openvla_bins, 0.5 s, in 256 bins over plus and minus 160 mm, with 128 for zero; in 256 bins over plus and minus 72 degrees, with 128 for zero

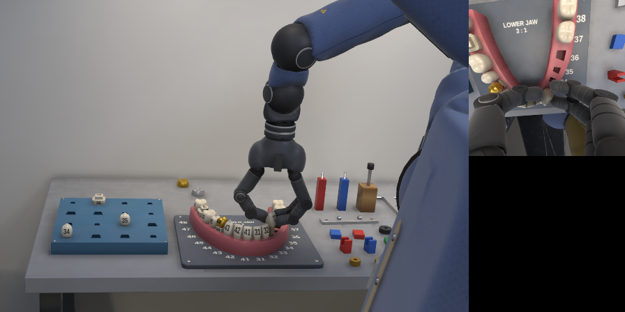R 73 131 1464, -8 95 30, 100 8 1, 11, tips 0 -18 158, 15 14 159, -15 18 160. Base. Camera 1420, 7 -95 -30

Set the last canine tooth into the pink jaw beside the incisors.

127 136 131 128 128 128 0 128 128 128 128 128 128 128 128 128 128 128 128
